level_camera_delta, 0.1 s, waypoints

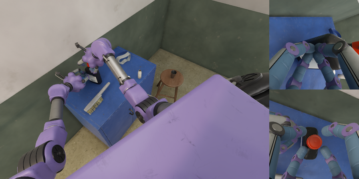R -308 641 660, -52 77 37, 79 28 54, 52, tips 0 -36 178, 36 0 179, 0 36 179, -36 0 179. L -360 730 631, 22 44 87, -15 -87 47, 7, tips 0 14 178, 11 1 179, 2 -13 179, -9 0 176. Camera 839, 0 82 57, 100 0 0

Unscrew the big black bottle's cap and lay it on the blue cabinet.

R501500500500500500492t500503500i496500500m501496500r505500500 L500500500500500500493t500497498i497498498m500505498r500502500
